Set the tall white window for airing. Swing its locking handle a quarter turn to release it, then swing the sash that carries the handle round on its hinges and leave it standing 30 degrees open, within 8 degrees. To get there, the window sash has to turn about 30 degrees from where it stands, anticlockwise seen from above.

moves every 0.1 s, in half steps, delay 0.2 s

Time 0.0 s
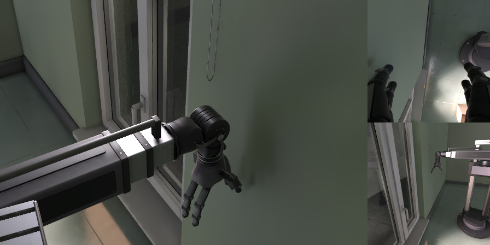C541 R525741451510599499426507433126t518426647i518574647m482574647r482426647e498680438

hold
R484500510498494498500t500506500i500494500m500494500r500506500
R456498525496486496500t500512500i500489500m500489500r500511500
R431498547492476492500t500511500i500489500m500489500r500511500
R421496561490470488500t500509499i500490499m500490499r500511499
R423494573490466484500t500506500i500489500m500489500r500511500
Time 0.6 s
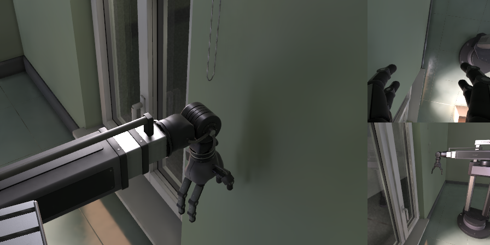C541 R520741454512599498430507429114t518435647i518565647m482565647r482435647e494680440

R429492577490466484500t500505500i500489500m500489500r500511500
R435490583490464482500t500505500i500488500m500488500r500512500
R441490587492464482500t500507500i500489500m500489500r500511500
R447488589494466482500t500508500i500489500m500489500r500511500
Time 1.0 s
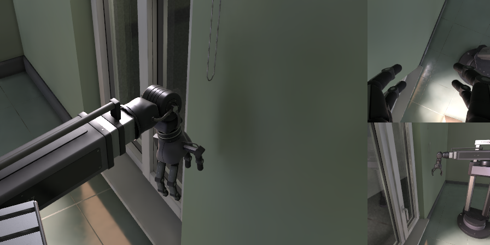C541 R505739469524597494450507414093t518443647i518552647m482552647r482448647e475680452

R451486595496466480500t500508500i500488500m500488500r500512500
R455484599496468480500t500509500i500488500m500488500r500512500
R457484599496468480500t500509500i500488500m500488500r500512500
R457482603498470480500t500509500i500495500m500495500r500505500
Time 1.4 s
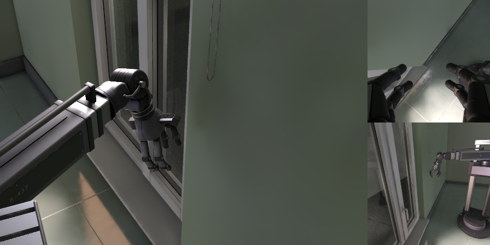C541 R495737488539592498474508404070t518453647i518539647m482539647r482462647e459680467

R459482602500472480500t500511500i500495500m500495500r500505500
R459480604500472480500t500512500i500497500m500497500
R461480602500472480500t500504499i500491498m500491498r500509498
R461478602500474482500t500515496i500475492m500475492r500525492
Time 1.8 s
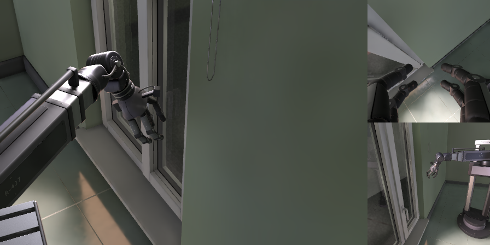C541 R487733509551586505496509400049t518465647i518530647m482530647r482470647e447680481

R461478604502476482500t500503499i500497499m500497499r500503499
R461478602502476482500t500513498i500489497m500489497r500511497
R461476600502476482500t500496502i500513504m500513504r500486504
R459474600502478482500r500489503
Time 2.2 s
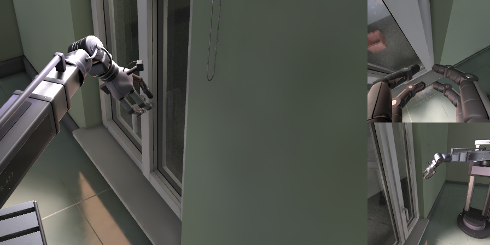C541 R479728531561578515515508401024t518476645i518517644m482517644r482484644e436680496

R459474602504478482500t500493502
R459474602504478482500
R457474599502478482500i500502500m500502500
R455474599502480482500
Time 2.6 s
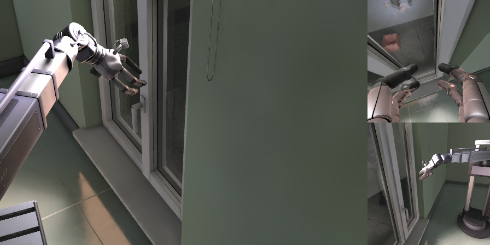C541 R471723552567569527531506405037t518473647i518526647m482526647r482473647e426680509

R455472597504480482500
R455472595504480482500
R451472595504480482500
R455474585504482486500
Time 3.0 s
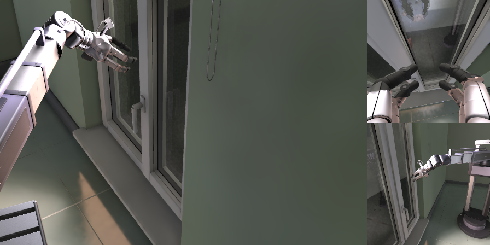C541 R462717573570560538545503411039t518473647i518528647m482528647r482472647e417680523

R467480566504486488500
R480486540
hold
R498498502
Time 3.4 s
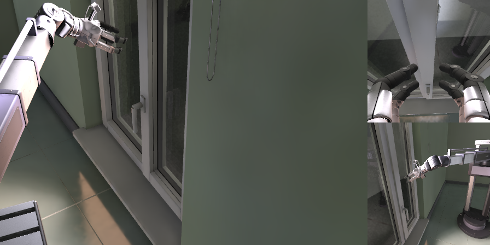C541 R454712589571552547555500416039t518473647i518528647m482528647r482472647e409680534

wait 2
R502502500
R502506500e502506498
R500514500e500514498
R500522500e500524498
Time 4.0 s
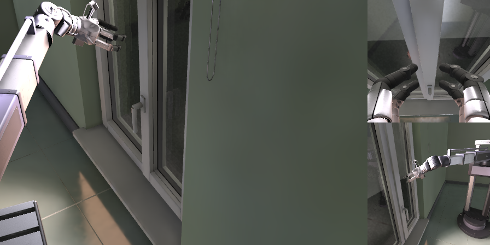C541 R453712590571552547555500417039t518473647i518528647m482528647r482472647e408680536

R500528500e500530498
R500536500e500536498
R500542500e500542498
R500548500e502544500
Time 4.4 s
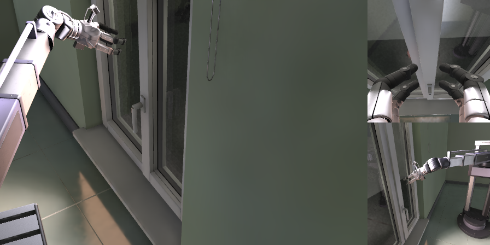C541 R453717590571552547555500417039t518473647i518528647m482528647r482472647e408686536

R500554500e502546500
R500556500e504546502
R500556500e504546500
R500556500e502546500
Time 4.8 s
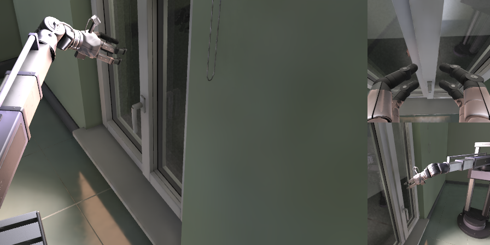C541 R453727590571553547555500417039t518473647i518528647m482528647r482472647e408695536

R500552500e500548500
R500552500e500546500
R500552500502498496500e500548498
R500552500e500546500
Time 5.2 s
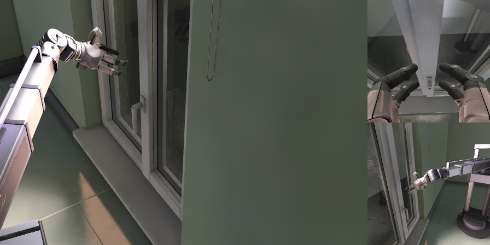C541 R453736590571553547555500416039t518473647i518528647m482528647r482472647e409703536

R500556500e502546500
R500556500e500548502
R500552500e500546502
R500550500e498546500
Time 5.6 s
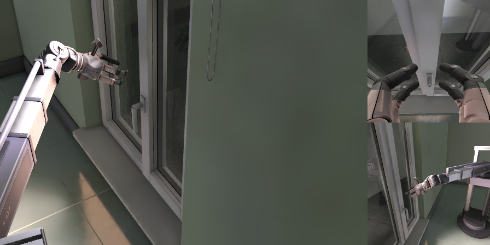C541 R453746590570553547556500417039t518473647i518528647m482528647r482472647e409713536

R500552500e500548502
R500554500e500548502
R500556500e500548502
R500556500e500546502
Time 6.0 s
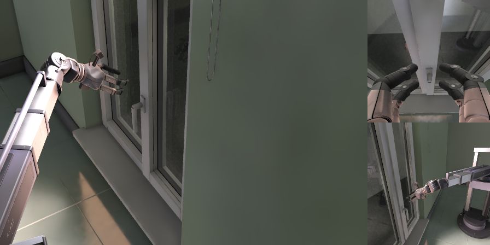C541 R453755590570553547556500417039t518473647i518528647m482528647r482472647e409723536

R500552500e500546502
R500550500e498546502
R500552500e500546502
R500552500e500546502
